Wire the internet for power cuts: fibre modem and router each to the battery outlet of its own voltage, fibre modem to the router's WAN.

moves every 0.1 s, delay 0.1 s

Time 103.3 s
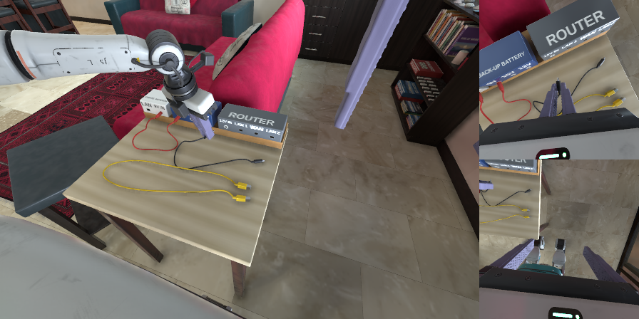C548 R544535292500600500594500465128e598481241 L467600366514596526588500453010e395526309

L473517518501485500500
L485515518501490500500e501502501
L497510516501495500500e507498505
L503506511500497500500e508501506
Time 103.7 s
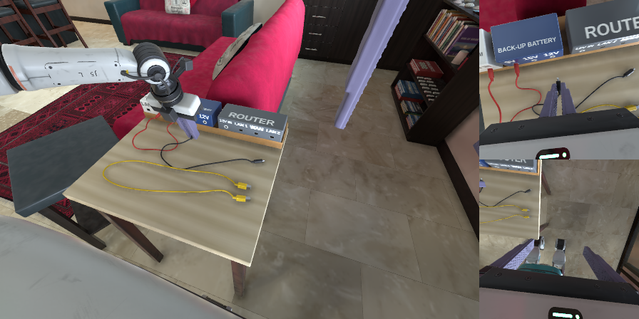C548 R544535292500600500594500465128e598481241 L459606373510595529595500468010e395527309

L502504506e504502503
Le502500501
hold
hold
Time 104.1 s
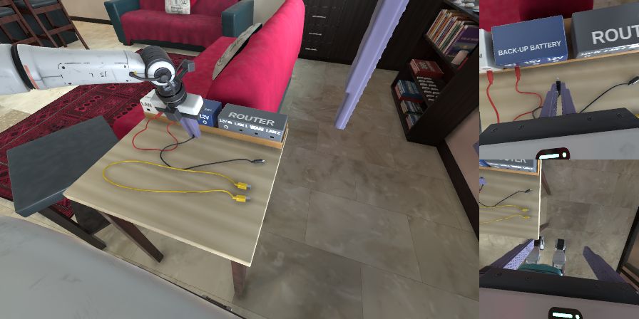C548 R544535292500600500594500465128e598481241 L460607375509595529595500469010e396527310

hold
hold
L501500503
L503500507
L505500511
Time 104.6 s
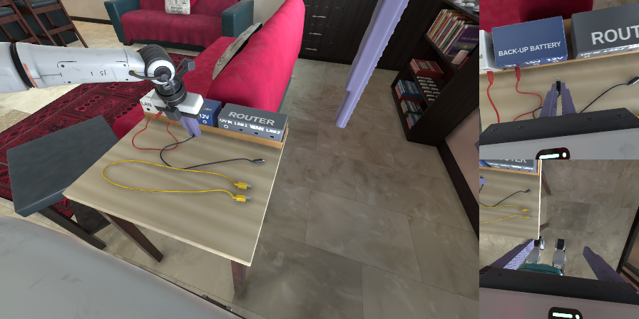C548 R544535292500600500594500465128e598481241 L460607376509595529595500469010e397527311

L505500514
L505500514501500500500
L505500513
L504499510
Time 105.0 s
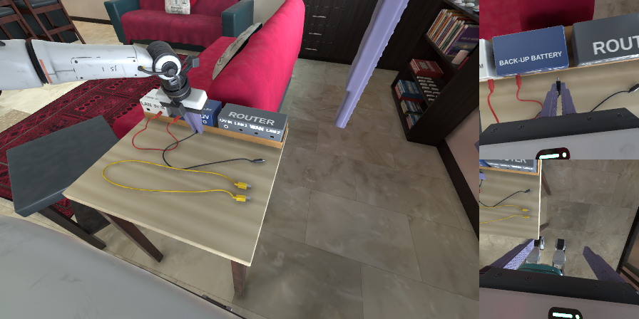C548 R544535292500600500594500465128e598481241 L463607382509595529595500469010e402527314

L502500507
L501500505
L501500505
L502500505
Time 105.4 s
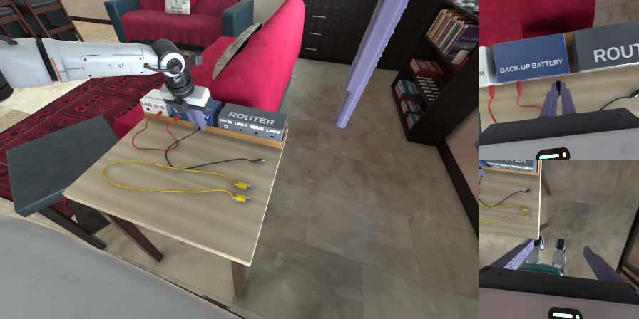C548 R544535292500600500594500465128e598481241 L463607385509595529595500469010e403528315

L502500505501500499500
L502500507502500499500
L503499509
L504499510502500499500
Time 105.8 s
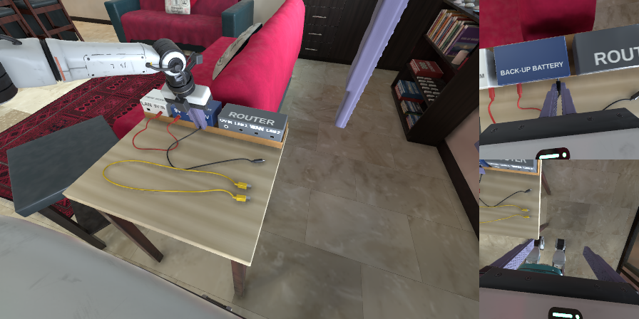C548 R544534292500600500594500465128e598481242 L464607386509595529595500469010e405528316

L504499512503500499500
L505499514504500499500
L504499512504500499500
L504499514
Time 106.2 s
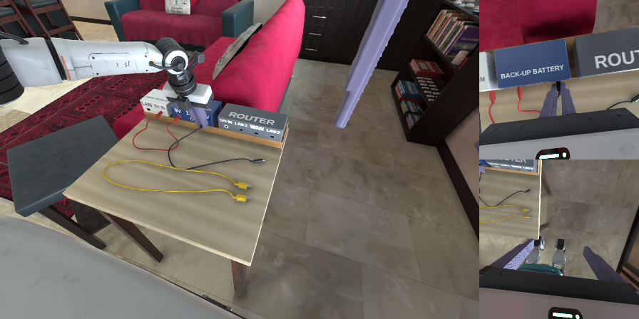C548 R544534293500600500594500465128e598481242 L464607388509595529595500469010e406528317

L505499514
hold
hold
L503499511504500498500
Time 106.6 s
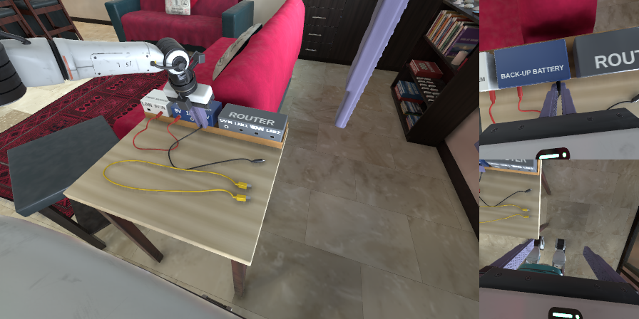C548 R544534293500600501594500465128e598481242 L464607388509595529595501469010e406528317

L502499507503500498500
L501500503502500499500
L500500500501500500500
L500500499500500500500
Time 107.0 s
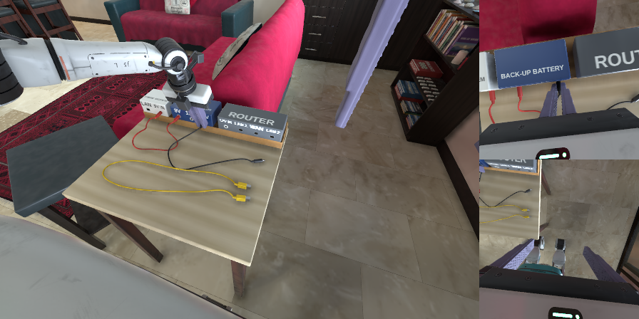C548 R544535292500600500594500465128e598481241 L464607387509595530595501469010e405528316

L499500498
hold
hold
L499500498499500500520
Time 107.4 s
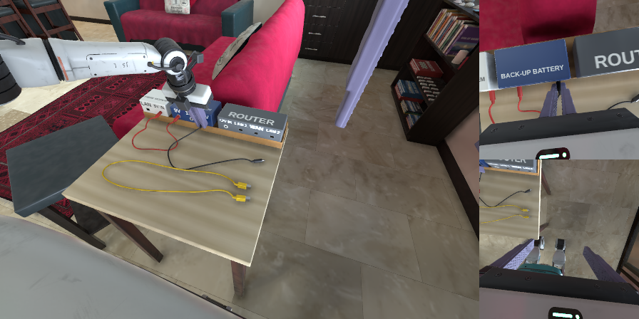C548 R544535292500600500594500465128e598481241 L464607387510595530595500469010e405528316

hold
hold
hold
hold
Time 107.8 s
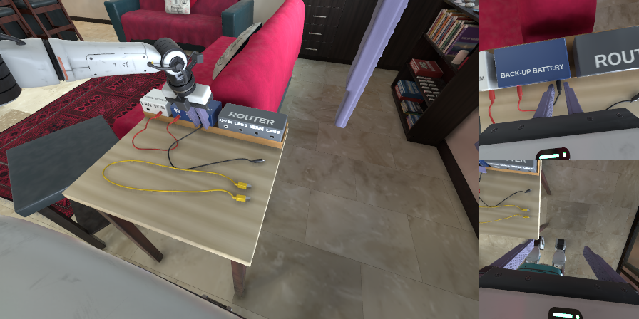C548 R544535292500600500594500465128e598481241 L464607387509595529595500469030e405528316

hold
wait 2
L500495498
L499490495
L498481491
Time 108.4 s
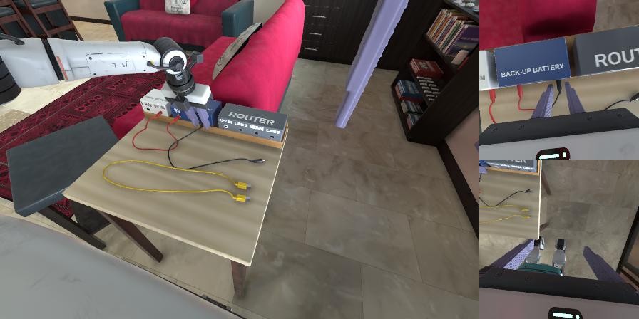C548 R544535292500600500594500465128e598481241 L464605386509595529595500469030e404527315

L499475487500502500500
L509477482499509501500e495488496
L521485479498517502500
L529495479498521502500
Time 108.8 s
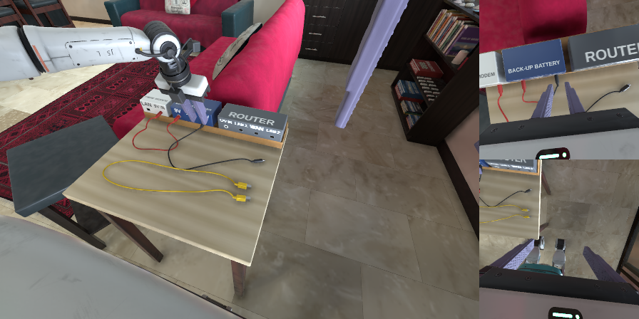C548 R544535293500600500594500465128e598481241 L468597379512596527590501457030e402524313

L532502480498522501500
L533504482498523500500
L533504482498523500500
L533504482499523500500
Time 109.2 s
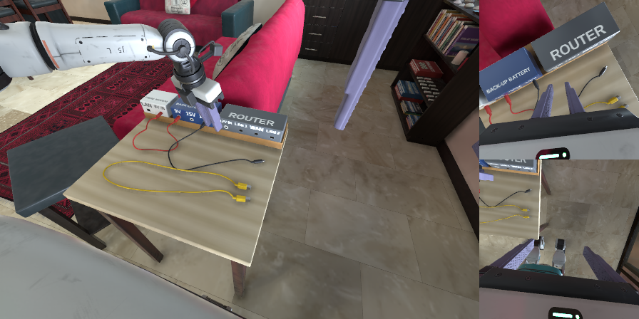C548 R544535292500600500594500465128e598481241 L482598370519596519570500429030e407525316

L533504482500523499500
L533504482500523498500e515500506
L533504482500523498500e516501506
L532505482501522498500
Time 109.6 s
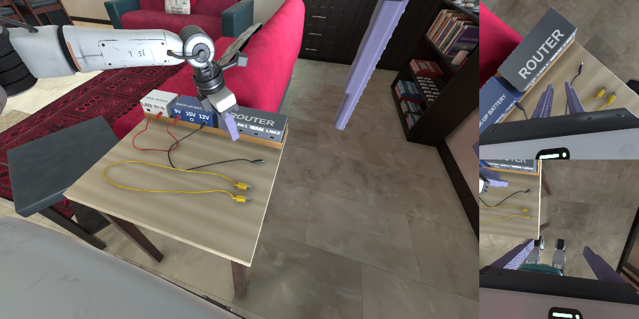C548 R544535292500600500594500465128e598481241 L497599363526596511541500409030e414525319

L531508482501520497500
L528513485501515498500
L522517488500509499500
L514515492500504499500
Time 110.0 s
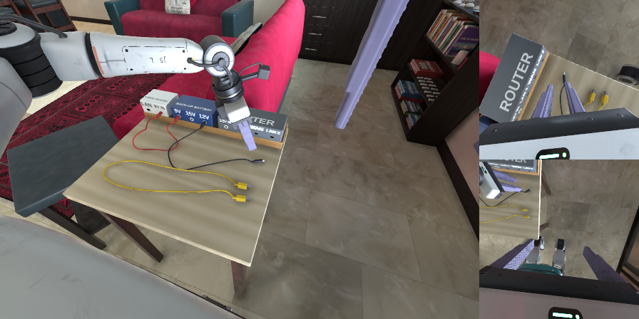C548 R544535292500600500594500465128e598481241 L509604356530595506519500402030e421529322

L508510495500502499500
L504505498
hold
L500500500
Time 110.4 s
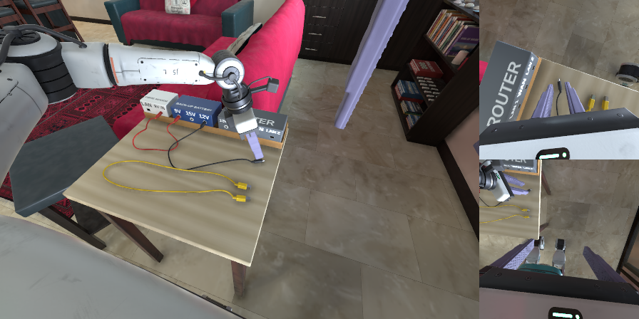C548 R544535292500600500594500465128e598481241 L511607355531595505517500402030e422530323

hold
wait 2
L500503500
L500507500
L499514499500501500500
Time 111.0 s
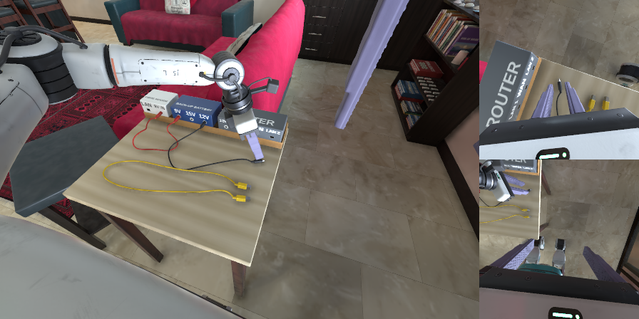C548 R544535292500600500594500465128e598481241 L511609355531595505517500401030e422531323

L499518499500502500500
L500518500
L501515500500501500500
L500510500
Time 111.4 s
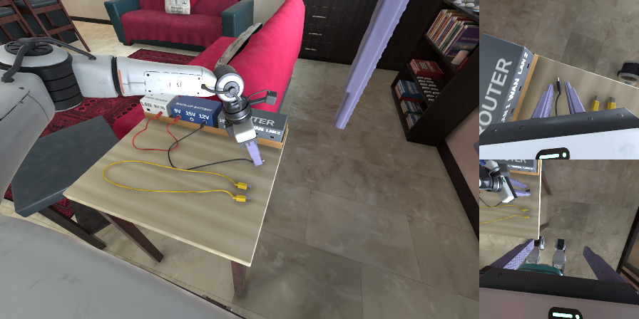C548 R544535292500600500594500465128e598481241 L511616355531595504515500401030e423534323

L499506500
hold
L500501501
L500500500500500500470
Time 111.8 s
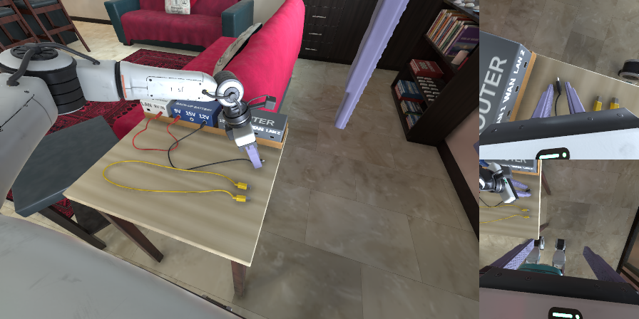C548 R544535292500600500594500465128e598481241 L511618355531595504515500401030e423535323

L500500500
hold
hold
hold
hold
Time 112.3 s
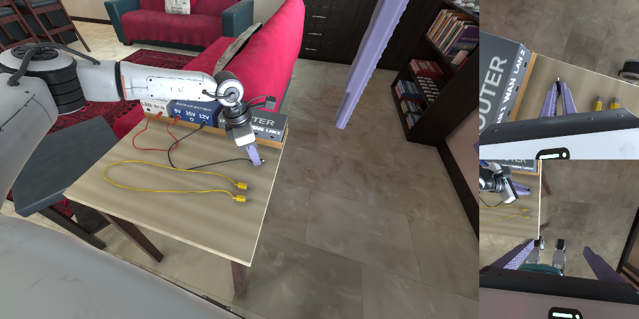C548 R544535292500600500594500465128e598481241 L511618355531595504515500401011e423535323

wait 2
L500496500
L499492500
L498485501500499500500
L496478501500498500500
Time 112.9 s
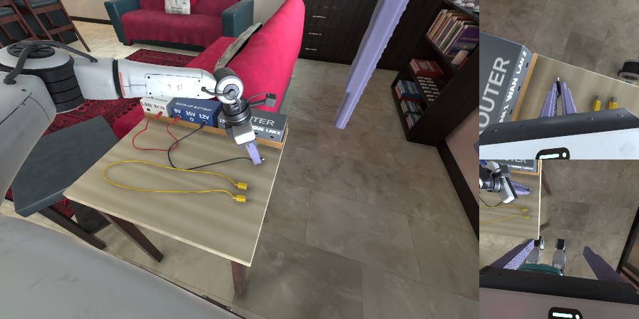C548 R544535292500600500594500465128e598481241 L510613355531595505516500401011e422534323

L493471501500495501500e491482497
L489469502499491501500
L482474504499484502500
L477483504499477503500
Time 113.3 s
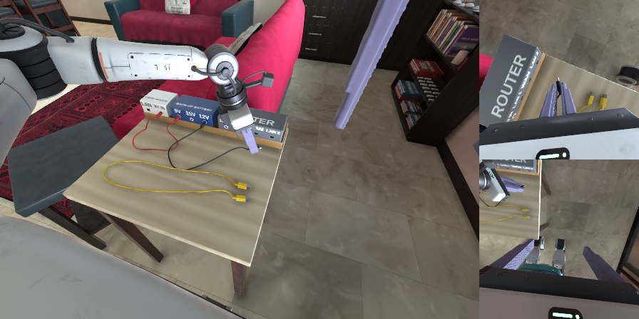C548 R544535292500600500594500465128e598481241 L505602356528595509530500405011e418527321

L474491505499473502500
L473496505499472502500
L472498504500471501500
L473499504500471501500
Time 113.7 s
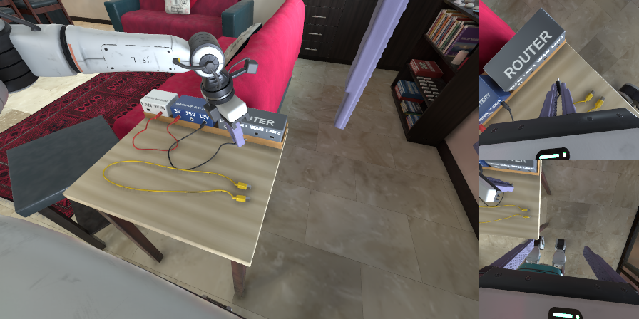C548 R544535292500600500594500465128e598481241 L492599358519596520571500429011e411524318

L472502506501472500500e488495494
L472506509502473499500
L474512514502476499500
L478517518501481499500
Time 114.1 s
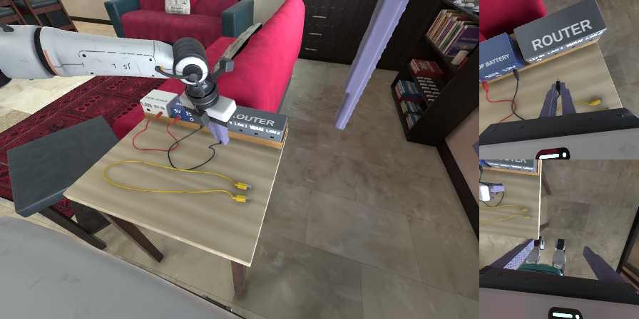C548 R544535292500600500594500465128e598481241 L481603363511595528592500460011e405524315

L489516518501488499500
L498512515501494499500
L502507510501497500500
L502504506
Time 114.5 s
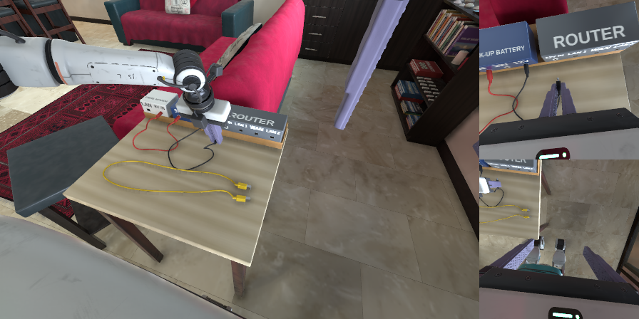C548 R544535292500600500594500465128e598481241 L479607368509595529595500469011e406526316

hold
hold
L501500500
hold
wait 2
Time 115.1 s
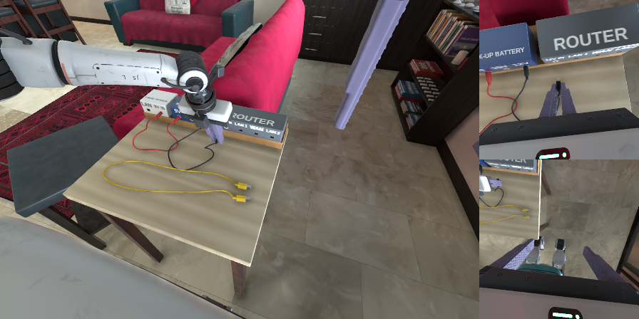C548 R544535292500600500594500465128e598481241 L479608369510595530595500469011e407526317

L501500503
L502500507
L504500511
L506500513
L506500513
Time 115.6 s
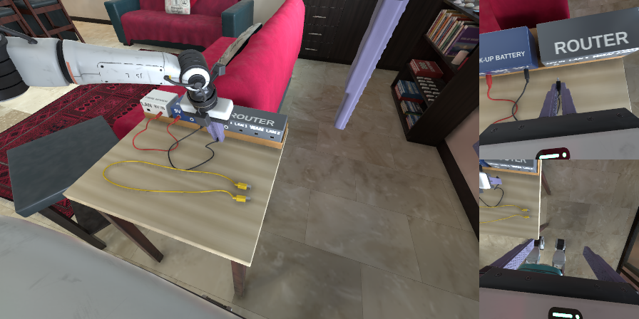C548 R544535292500600500594500465128e598481241 L481608372510595529595500469011e410527318

L505500512
L503499510
L502499508
L502500506
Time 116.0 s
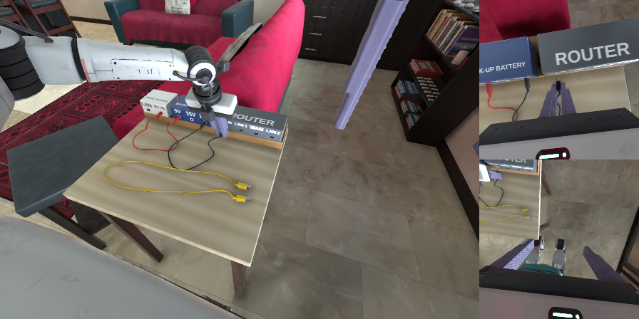C548 R544535292500600500594500465128e598481241 L482608377510595529595500469011e413527319

L502500505
L501500505
L502500505
L503499507502500499500
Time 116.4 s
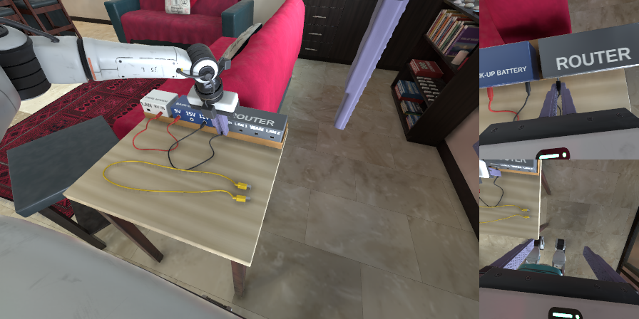C548 R544535292500600500594500465128e598481241 L483608379509595529595500469011e415528320

L503499509
L504499510503500499500
L504499512
L505499514504500498500
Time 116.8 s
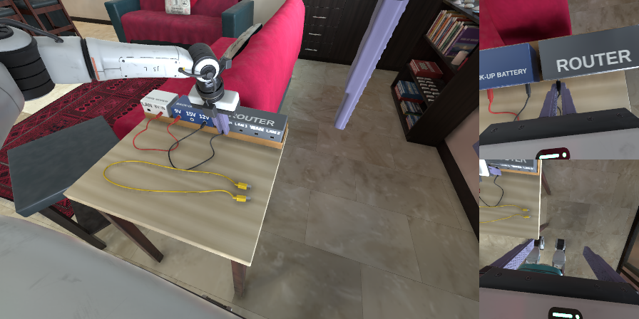C548 R544535292500600500594500465128e598481242 L484608381509595530595500469011e416528321

L504499512
L505499514
hold
L505499514505500498500
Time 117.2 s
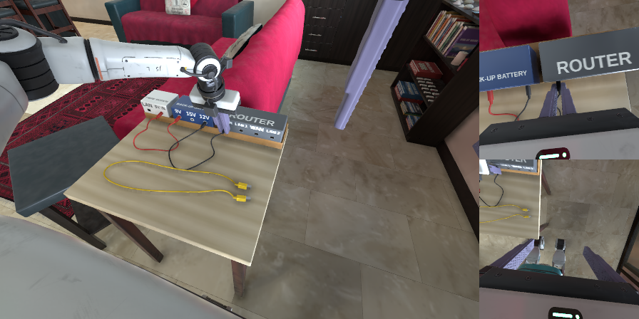C548 R544535293500600501594500465128e598481242 L484608382509595529595500469011e417528321

hold
hold
L504499511504500498500e501496500
L502499508503500499500
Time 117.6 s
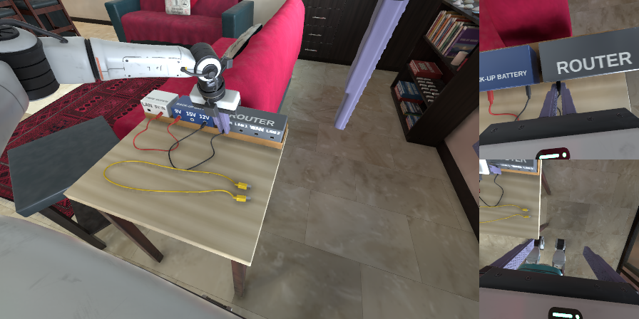C548 R544535293500600500594500465128e598481242 L484608382509595529595500469011e417527321

L501500504502500499500
L500500500501500499500
L499500499
L499500498
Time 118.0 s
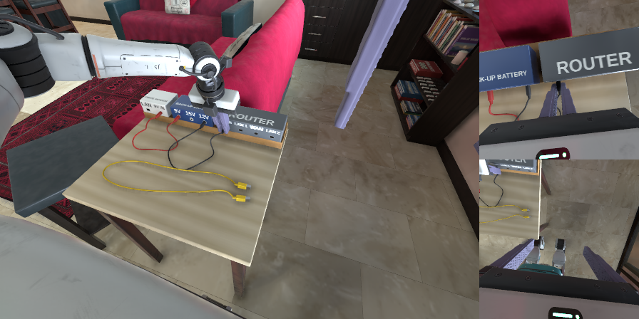C548 R544535292500600500594500465128e598481241 L483607381509595529595500469011e416527320

hold
hold
L499500498499500501519
hold
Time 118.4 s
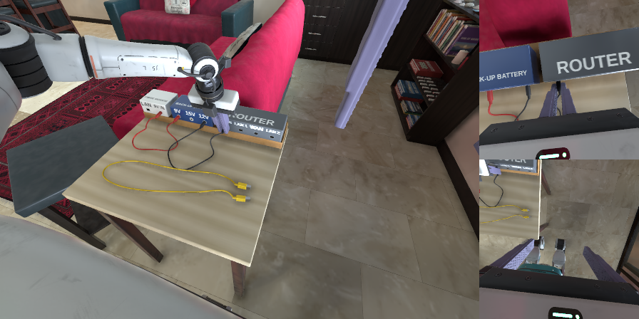C548 R544535292500600500594500465128e598481241 L483607381510595530595500469011e416527320

hold
hold
hold
hold
R498504502500502500497 L499495498
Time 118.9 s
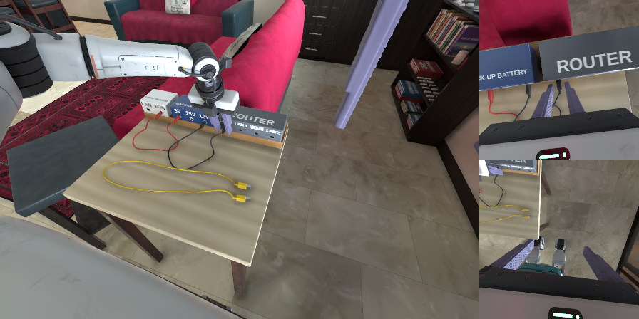C548 R544535292500600500594500465128e598481241 L483607380509595529595500469030e416527320

R496508504500505500489 L498489495
R492516508500510500500 L497480491
R488523512500515500480 L493473487499500500500
R484530515500519500500 L484468482497500501500
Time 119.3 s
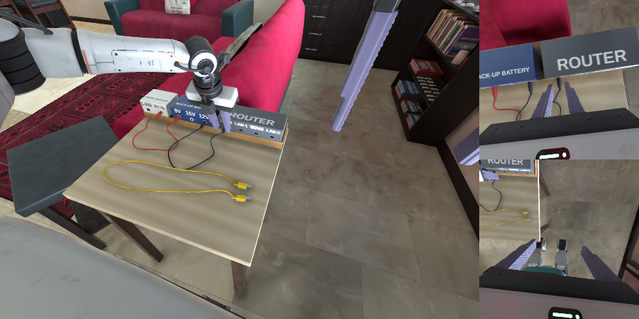C548 R541540295500600500589500455107e595482245 L482601377509595529595500469030e412523318

R482534517500521500488e484500517 L474468477494500502500
R481536518500523500500 L465474474491500503500
R481536519501523500488 L460482474489500504500
R481536520501523500500 L457488474488500504500
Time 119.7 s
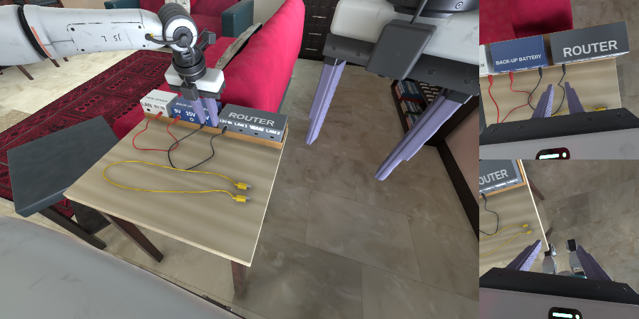C548 R533555302500600499569499428082e587483253 L470589367507598520595500469030e401520312

R481536519501523500487 L458490474488500504500
R481536519501523500500e477507519 L463492477489500504500
R481537519501523501488e476509519 L470495481491500504500
R481536519501523501500e476512520 L480497487494500503500
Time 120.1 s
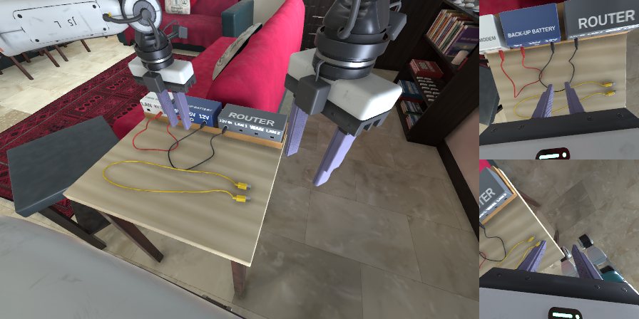C548 R525571311501600500540499408057e577487262 L453584357502600505595500469030e393520306

R482536519500523500488e475514520 L488498492496500501500
R481536519501523500500 L494499496
R481536519501523500489 L498500499499500501500
R481536519501523501500
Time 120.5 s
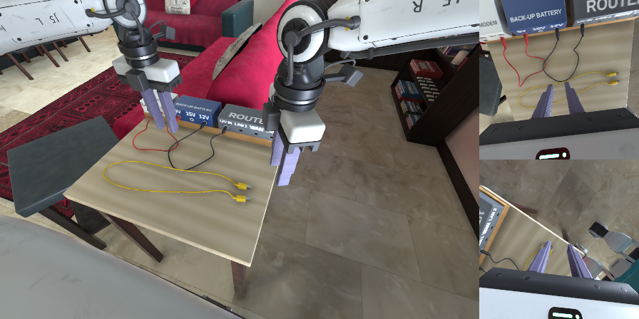C548 R516590320501600499502499400032e565495271 L449584353500600500595500469030e391520305

R481537519501521501500e480531519
R482534518501516500500e488538518
R484530516501510500500e490538516
R489521512501505500500e493528510
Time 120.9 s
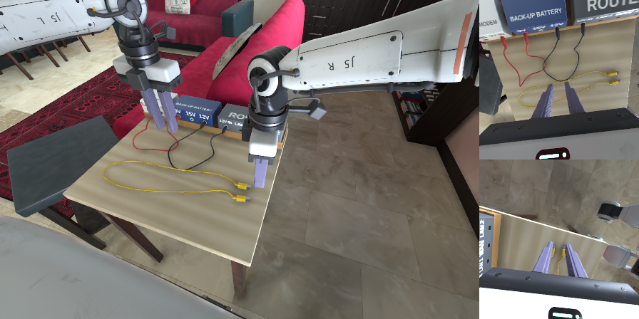C548 R508604327500600499477499403032e558510279 L449584353500600500595500469030e391520305

R493513507501503500497e496517505
R497506503
hold
hold
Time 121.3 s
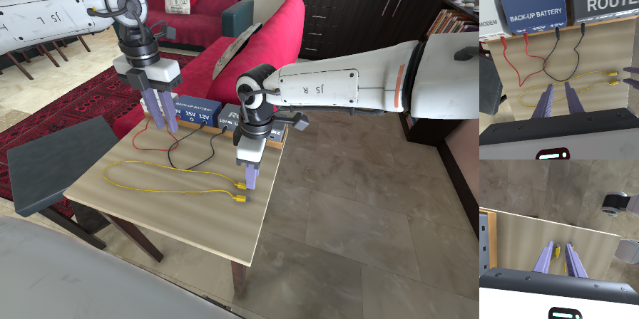C548 R506608329500600500474500403029e556514280 L449584354500600500595500469030e391520305

hold
hold
hold
R500503500
R500507500500499500500e503509502
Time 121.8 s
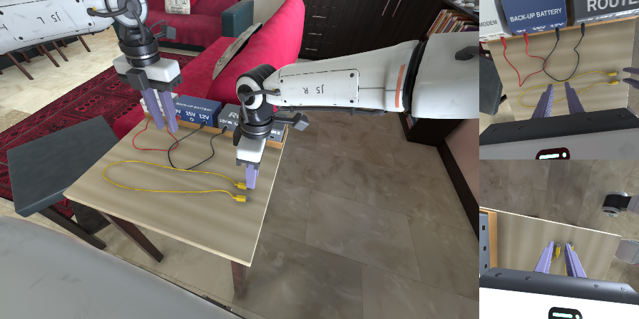C548 R506609329500600500474500403029e556514280 L449584354500600500595500469030e391520305

R501513500500498500500e506515503
R502518501
R501518501500499500500
R500515500
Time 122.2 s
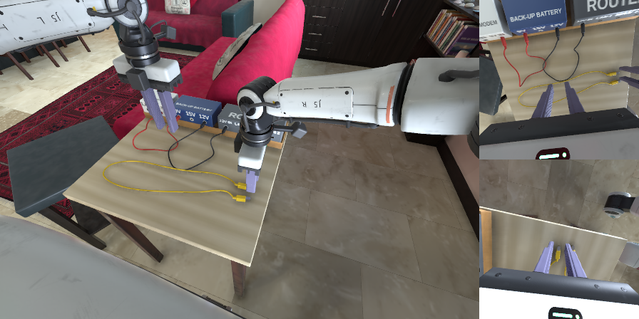C548 R506616329500600500476500403029e557521281 L449584354500600500595500469030e391520305

R500511499
R500506500
R499503500
hold
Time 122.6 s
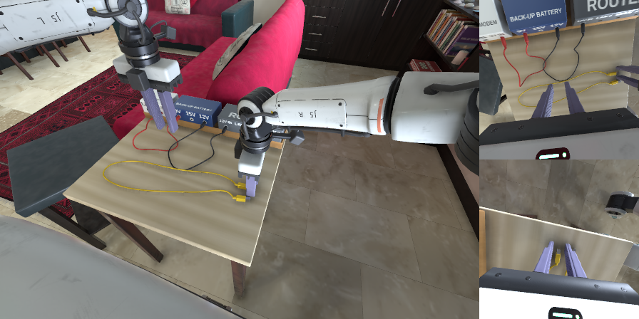C548 R506618329500600500476500403029e557522282 L449584354500600500595500469030e391520305

hold
R500500500500500500471
hold
hold
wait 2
